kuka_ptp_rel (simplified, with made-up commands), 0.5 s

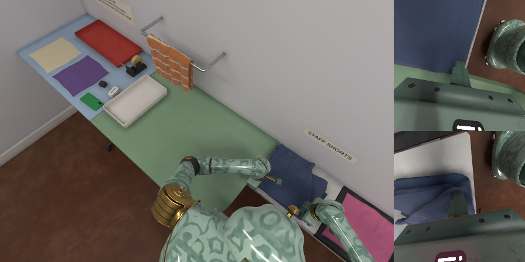R joints 59 42 -70 109 88 -93 1, 454 -144 41, 13 21 -97, -99 4 -12, 0. L joints 45 23 -55 107 81 -118 7, 446 78 35, 15 -14 -98, -99 4 -16, 0. Torso joints 319. Base. Camera -14 74 1129, 39 32 -86, 63 -77 -1

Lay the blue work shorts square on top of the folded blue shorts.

R: PTP_REL {A1 3.03, A2 -0.37, A3 -0.68, A4 2.04, A5 2.66, A6 -3.90, A7 4.37}
R: GRIP(0.4)
L: PTP_REL {A1 2.54, A2 0.75, A3 0.21, A4 2.13, A5 5.24, A6 -3.02, A7 3.53}
